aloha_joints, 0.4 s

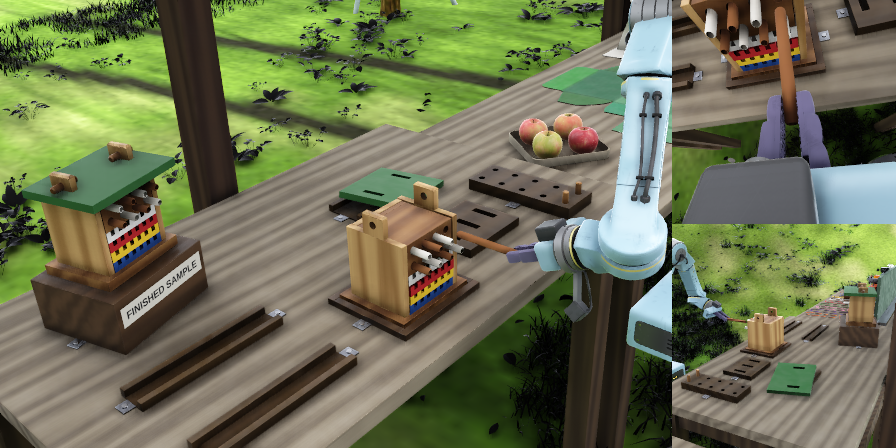R joints -59 32 33 120 -117 98 116, 272 428 136, 90 1 -43, 1 -100 0, 11. Torso joints 473. Base. Camera -295 1334 771, 64 -60 -47, -71 -70 -8
[-1.034, 0.560, 0.580, 2.096, -2.045, 1.716, 2.033, 0.15, 0.473, 0.000, 0.000, 0.000]

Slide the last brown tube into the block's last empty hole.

[-0.993, 0.564, 0.566, 2.086, -2.064, 1.673, 2.031, 0.11, 0.473, 0.000, 0.000, 0.000]
